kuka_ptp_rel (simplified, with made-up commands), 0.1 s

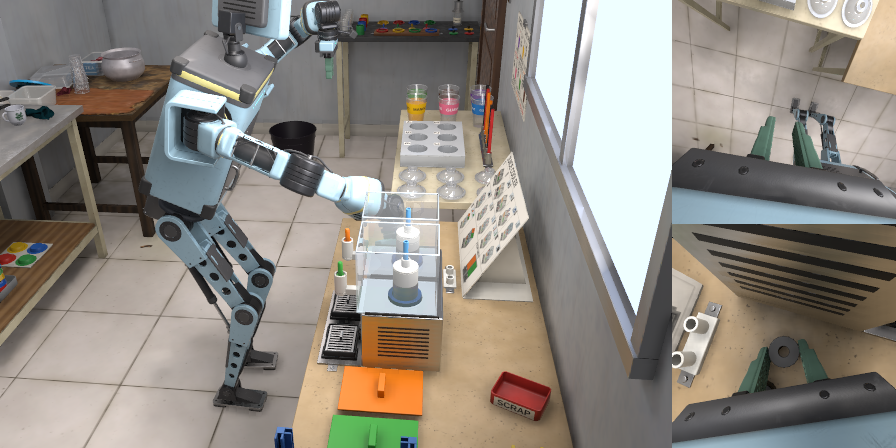R joints 103 27 -118 67 62 -67 116, 623 -325 19, 25 -43 -87, -87 -50 0, 39. L joints 142 70 -83 126 120 -111 62, 333 318 419, 0 0 -100, 0 -100 0, 25. Torso joints 437. Base. Camera 666 -1913 1109, -13 86 -50, 99 13 -3

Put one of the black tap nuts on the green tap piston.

R: PTP_REL {A1 2.16, A2 0.80, A3 -0.63, A4 2.20, A5 0.95, A6 -0.97, A7 0.22}
R: GRIP(0.0)
L: PTP_REL {A1 0.11, A2 0.00, A3 0.07, A4 0.00, A5 0.09, A6 -0.07, A7 0.04}
